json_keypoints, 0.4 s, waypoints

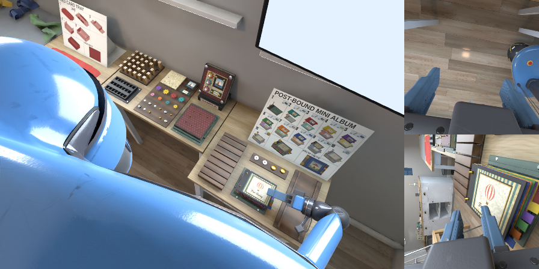R 381 -116 116, -2 89 -45, 34 -42 -84, 30. L 258 698 200, 0 0 -100, 0 -100 0, 94. Base. Camera 85 35 938, 40 25 -88, 54 -84 0
{"right": {"points": [382.4, -222.6, 170.7, 372.1, -105.1, 137.2, 388.9, -126.3, 95.1]}, "left": {"points": [257.8, 697.7, 320.3, 257.8, 640.7, 200.3, 257.8, 754.7, 200.3]}, "base": [0.0, 0.0, 0.000]}

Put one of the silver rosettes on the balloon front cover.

{"right": {"points": [439.5, -169.7, 195.7, 405.8, -71.7, 130.2, 436.5, -95.2, 98.5]}, "left": {"points": [257.9, 697.9, 320.1, 257.9, 640.9, 200.1, 257.8, 754.9, 200.1]}, "base": [0.1, 0.0, 0.000]}
